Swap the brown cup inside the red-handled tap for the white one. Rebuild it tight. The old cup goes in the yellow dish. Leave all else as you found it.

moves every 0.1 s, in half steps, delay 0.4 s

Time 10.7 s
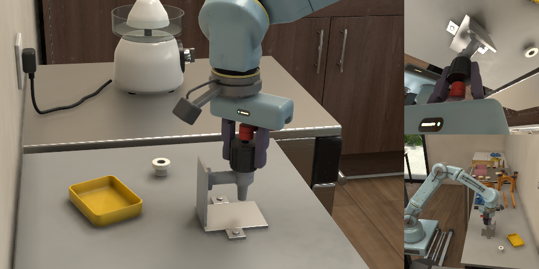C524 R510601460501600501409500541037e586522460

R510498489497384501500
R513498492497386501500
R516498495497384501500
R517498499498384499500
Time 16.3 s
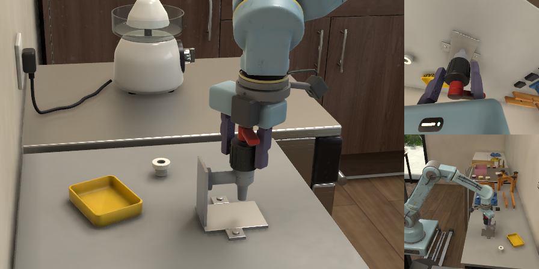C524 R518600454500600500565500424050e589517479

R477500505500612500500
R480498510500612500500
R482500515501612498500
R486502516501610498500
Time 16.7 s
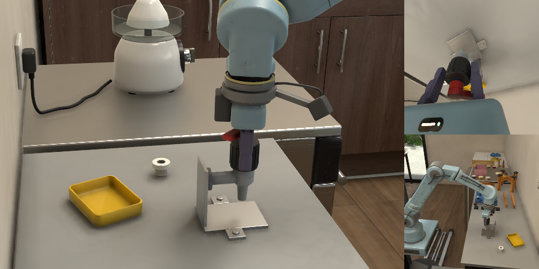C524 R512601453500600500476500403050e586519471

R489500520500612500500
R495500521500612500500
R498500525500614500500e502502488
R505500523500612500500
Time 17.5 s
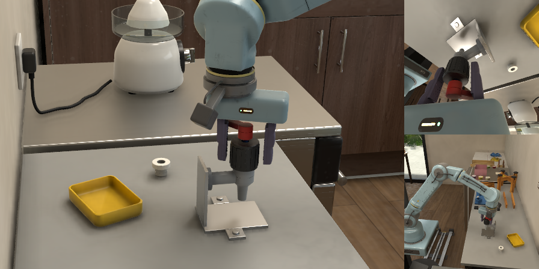C524 R508600461500600500406500535050e585522463

R523500508500610500500
R521500501499598497495
R515500492498578499500
R507502492500548500460
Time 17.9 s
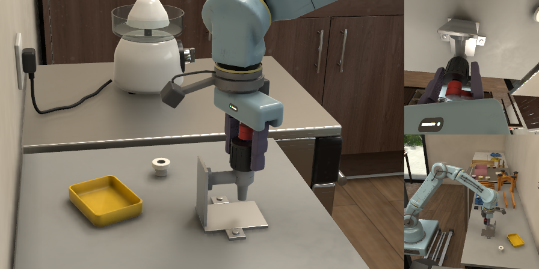C524 R512600464500600500466500594050e588522457

R502500494502520501460
R500500500502504501461
R499500502500500500500
hold
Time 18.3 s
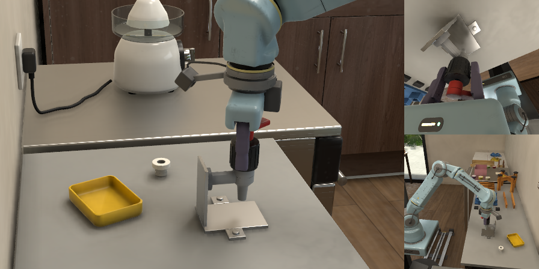C524 R515600463500600499523501597039e591522451

hold
hold
hold
R495500503500476500500
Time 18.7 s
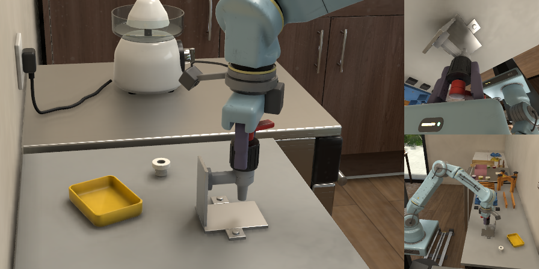C524 R515600463500600500526500597037e591522450

R490500503500448500500
R487500502500420500500
R484500499500398500500
R482500496499388502500
R484500492499386502500
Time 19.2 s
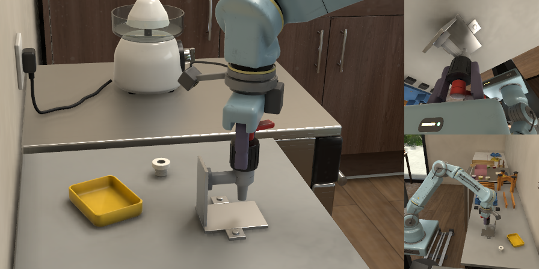C524 R515600463500600500514500599037e590522452

R487500489499386502500
R489500488499388502500
R494500485499386502500
R497500484499386502500
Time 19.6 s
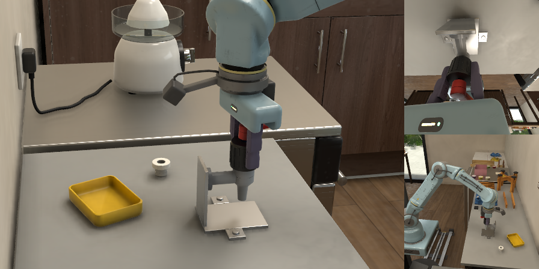C524 R511600462500600500442500581037e587521459

R501500485499388502500
R505500485497388501500
R509500486497386501500
R512500489497388501500
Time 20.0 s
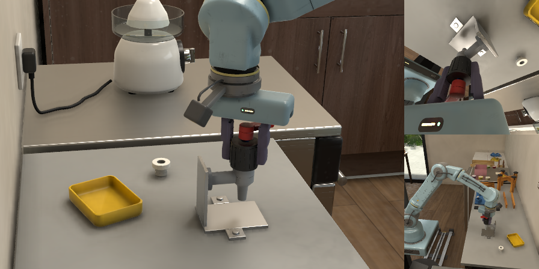C524 R509600459501600500400500509036e585521464

R515500492497386501500
R516498495497388501500
R517498499498386499500
R518498502498388499500
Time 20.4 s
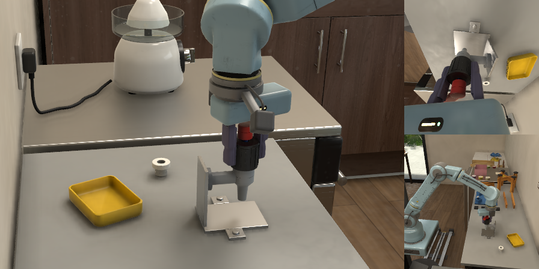C524 R510600456500600501420501440036e585520467

R517498506498390499500
R516498510498392499500
R514498513498394499500
R511498516498392499500
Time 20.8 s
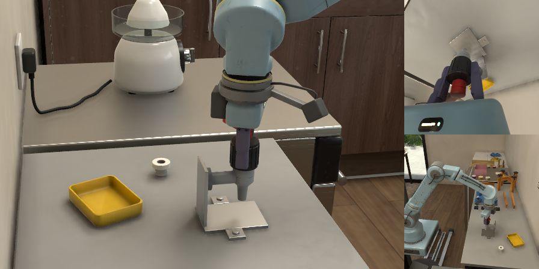C524 R513600454500600501493501400036e587519473

R509498518498396499500
R506498519498396499500
R504498520498398499500e495502539
R500498519498398499500
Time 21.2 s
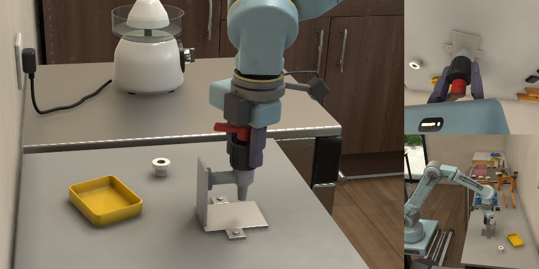C524 R517600455500600501575501434036e588517480

R497498520498398499500
R494498519498400499500
R492498518500398500500
R489498515500398500500
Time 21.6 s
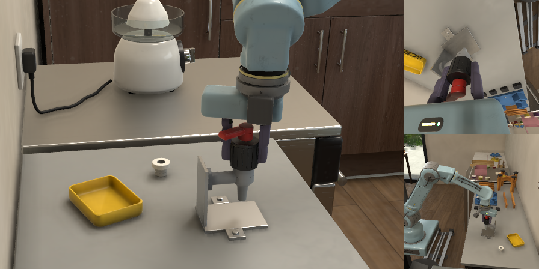C524 R518600458499600500600501497036e588517485

R487498513500402500500
R489498509500416500500
R491498508500440500500
R496498505500466500500
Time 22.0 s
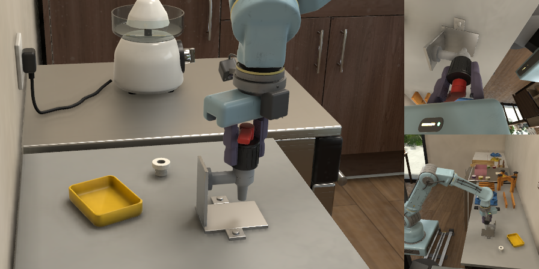C524 R517600462500600500567500575036e586519493

hold
R501498504
hold
R500500500500500500500
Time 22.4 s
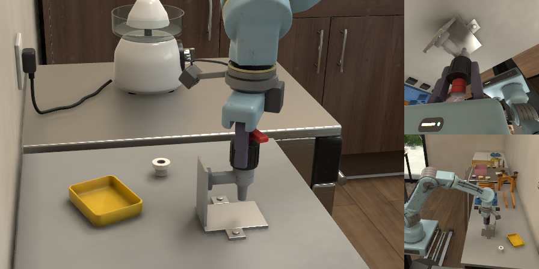C524 R515600463500600500517500598037e583521497

hold
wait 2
R500500500500500500513
hold
hold
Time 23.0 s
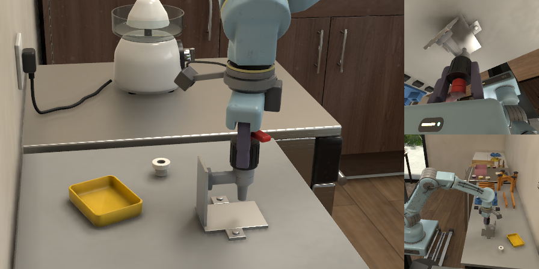C524 R514600463500600500515500599036e583521497

R500500500
R502500501500502500500
R505500504500522500500
R510500508500544500500
R515498501500570500500
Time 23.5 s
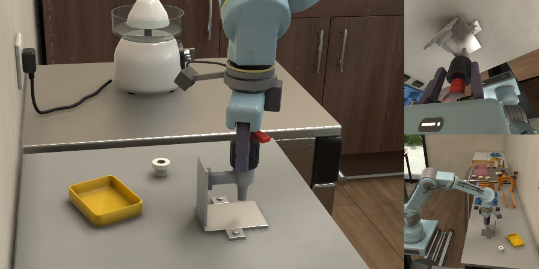C524 R514600463500600500515500599050e583521497

R517500493500590500500
R517500487501600498500
R513500486501602498500
R510500482500604500500
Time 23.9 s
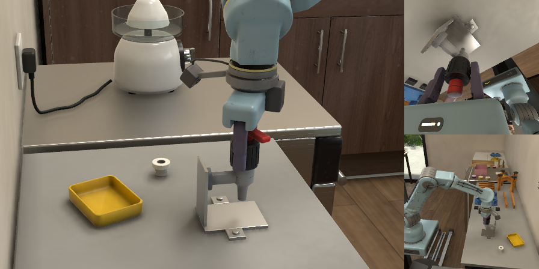C524 R516600464500600500531500595050e585520496

R507500479500602500500
R503498478500602500500
R497500478500602500500
R494500479500602500500
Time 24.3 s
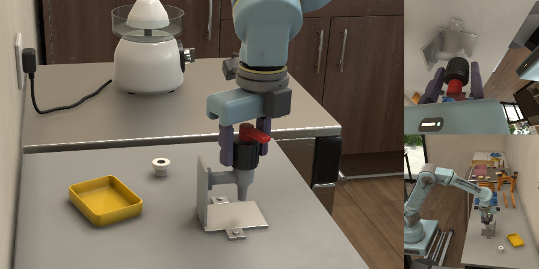C524 R519600461500600500590500543050e589517489

R491500482501604498500
R489500484501606498500
R482502485501606498500
R480500489503606499500
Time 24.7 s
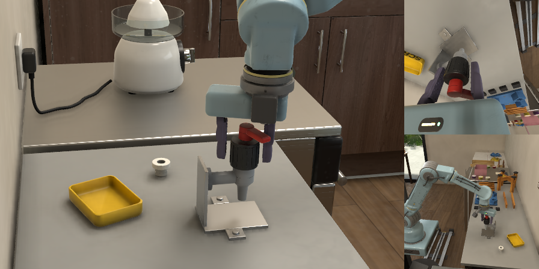C524 R519600457500600500595500468050e589516482

R479500493502608501500
R478500497500612500500
R476500502500614500500
R477500507500614500500
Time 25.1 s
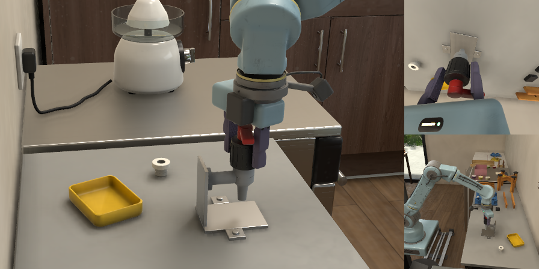C524 R517600453500600500551499414050e588517477

R481500513500612500500
R483502518501614498500
R487500519501612498500
R490500522500614500500
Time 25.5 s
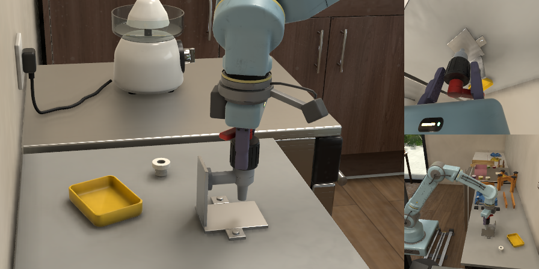C524 R511600453500600500461500408050e586520469

R496500524500612500500
R501500523500612500500e504500489
R506500521500614500500
R509500522500612500500
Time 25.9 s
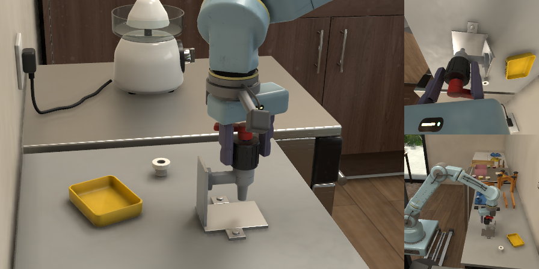C524 R508600456500600500409500459050e585521466

R513500517500612500500
R516500514500610500500
R521500511500612500500
R521500507500610500495
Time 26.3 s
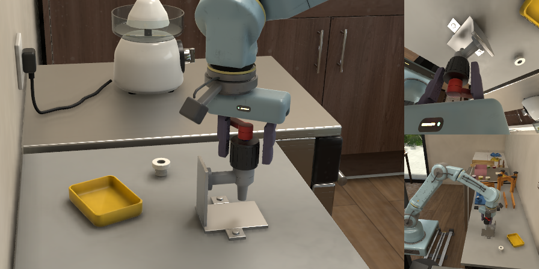C524 R508600461500600500409500542050e585522462

R518500498501594498500
R512500489500570500460
R507502492500540500460
R503500497500514500461
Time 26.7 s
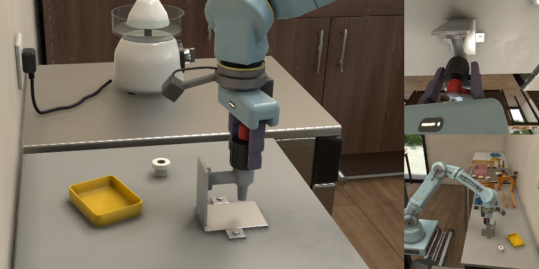C524 R513600465500600500481500598050e590521454

hold
hold
hold
hold
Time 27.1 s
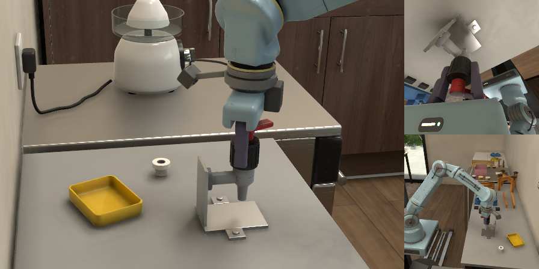C524 R515600463500600500526500597037e591522450

hold
R497500503500476500500
R492500504500448500500
R487500502500418500500
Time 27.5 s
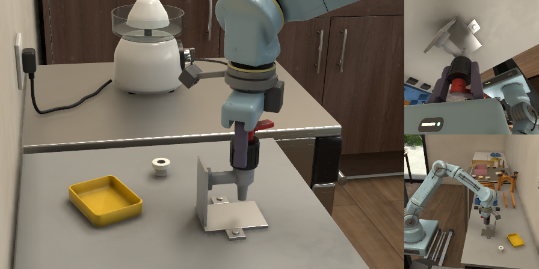C524 R515600463500600500526500597037e591522450

R485500499500396500500
R485500495500386500500
R485500493500386500500
R489500490500386500500
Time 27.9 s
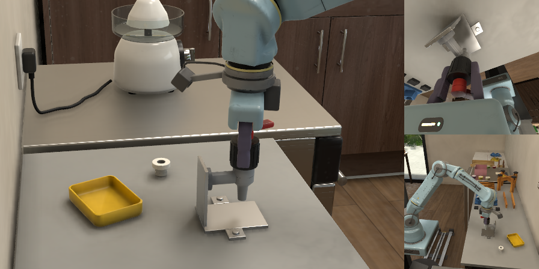C524 R513600463500600500492500600037e590522454

R491498489499386502500
R494498485499384502500
R499498485499386502500
R503498486499386502500
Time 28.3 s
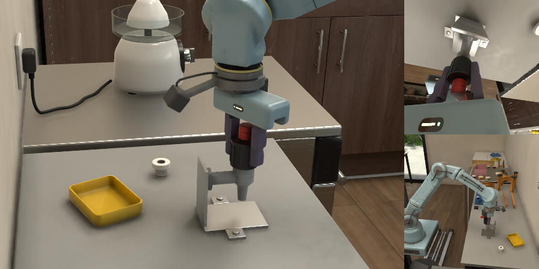C524 R510600462500600500427500568037e588521459

R505498485497386501500
R509498486497384501500
R512498489497382501500
R513498492497386501500
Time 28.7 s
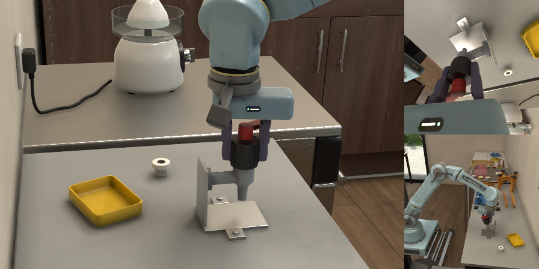C524 R509600457500600500402500479036e586521465

R516498495497388501500
R518498498497384501500
R516498501497386501500
R517496506498388499500
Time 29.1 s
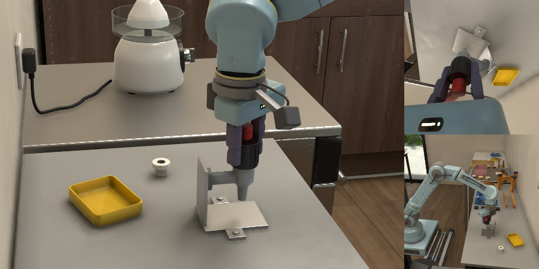C524 R511600455500600501443501418036e586520469

R516496508498390499500
R513496511498392499500
R513496513498392499500
R508496515498394499500
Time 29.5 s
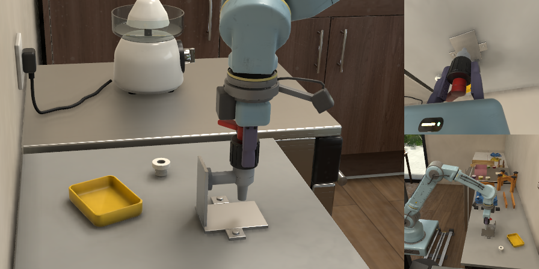C524 R515600454500600501533501406036e588518475

R506496515498396499500
R503496516498398499500
R501496517498398499500
R497496516498398499500
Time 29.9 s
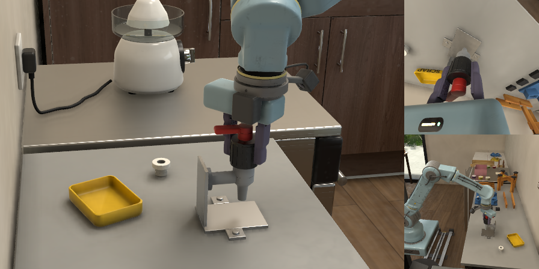C524 R518599456500600501587501451036e589517480

R495496515498398499500e490508537
R492496512498396499500
R490496511498398499500
R489496509498398499500
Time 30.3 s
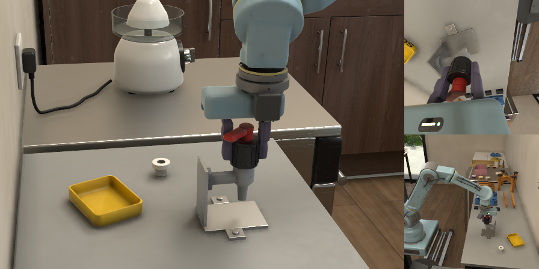C524 R518599460500600501597500525037e589517486

R490494505498416499500
R492496504500440500500
R496500501500466500500
R498502499
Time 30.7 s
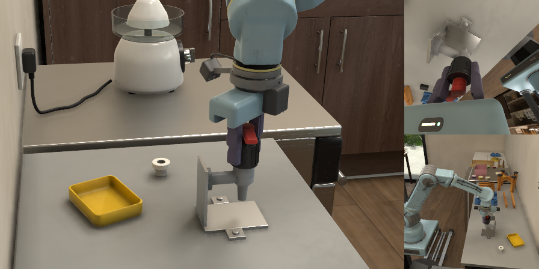C524 R516599463500600500543500590037e585519494

hold
hold
hold
R500488500
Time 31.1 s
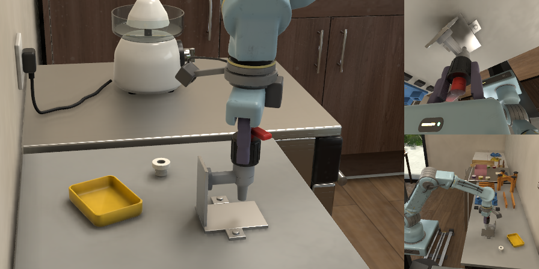C524 R515599463500600500516500599036e584520497

R501472503
R504458508500502500500
R507458517500506500500
R518484542501514498500
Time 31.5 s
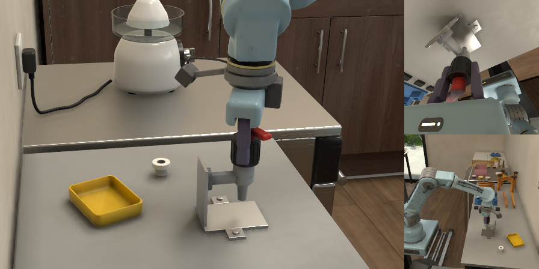C524 R514598463500600500516500599036e584520496

R528520567501522498500
R532554580500526500500
R534576581500526500500
R529592569500524500500
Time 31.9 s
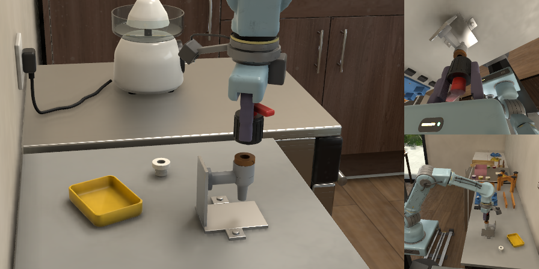C524 R517591468500600500521500598036e589517497

R521594551500518500500
R513580532500510500500
R506556513
R501536503
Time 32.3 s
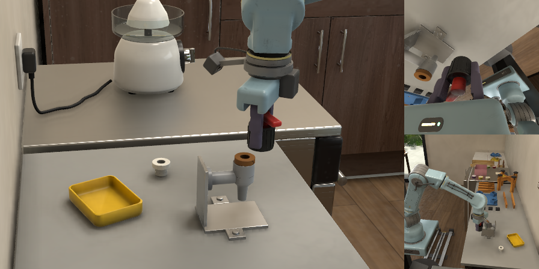C524 R523604483500600500537500593036e593516502

R500522500502500501500
R500510500
R500504500500500500500
hold
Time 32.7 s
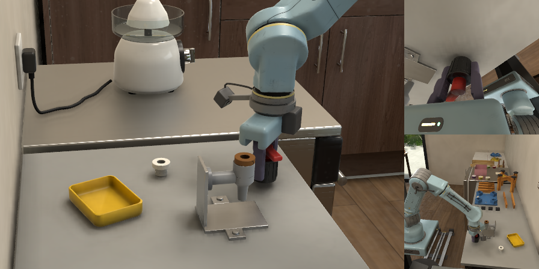C524 R526619488500600500543500590036e589519507

hold
R500500500500500500500
hold
hold
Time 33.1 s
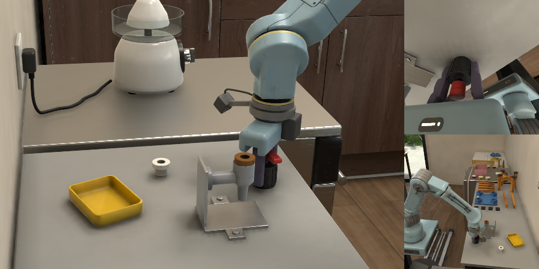C524 R526621488500600500543500590036e588520507

hold
R500500500500500500513
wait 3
R501496503
R503488505
R504468508
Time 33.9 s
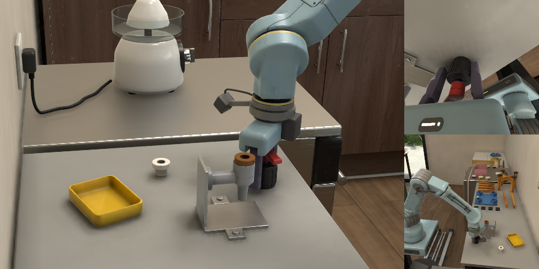C524 R526621488500600500543500590050e588520507

R503436505
R500418494500500500490
R492420474500504500500
R482432447501506498500
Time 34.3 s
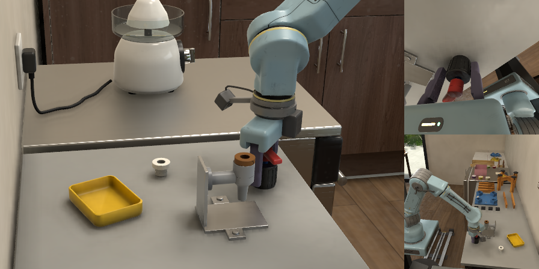C524 R526619489500600500544500590050e589519507

R471442418501508498500
R465452404500510500500
R469466411500510500500
R477478431500508500500
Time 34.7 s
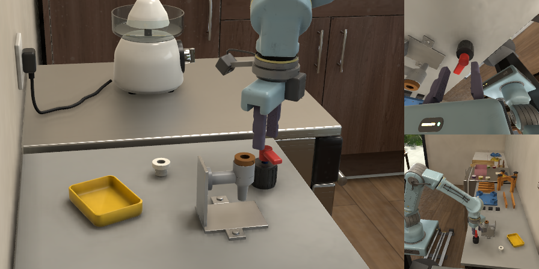C524 R525603486500600500545500589040e596515504

R484492454500506500500
R491500476
R498504493
hold
